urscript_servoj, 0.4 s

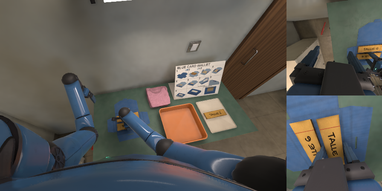R joints -50 20 62 0 -82 123, 384 139 17, 1 0 -100, -96 -29 0, 58. L joints 28 19 96 0 -115 -28, 482 428 193, 0 0 -100, 0 -100 0, 94. Torso joints 805. Base. Camera 100 5 897, 54 4 -84, 7 -100 0
servoj([-0.8652, 0.3438, 1.0901, -0.0059, -1.4318, 2.1473]) # right
rq_move(97) # right
servoj([0.4870, 0.3238, 1.6796, -0.0002, -2.0036, -0.4871]) # left
rq_move(0) # left
set_torso([0.805])
set_base([0.000, 0.000, 0.0000])

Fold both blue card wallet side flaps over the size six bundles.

servoj([-0.8654, 0.3410, 1.1100, -0.0068, -1.4497, 2.1472]) # right
set_base([0.000, 0.000, 0.0003])
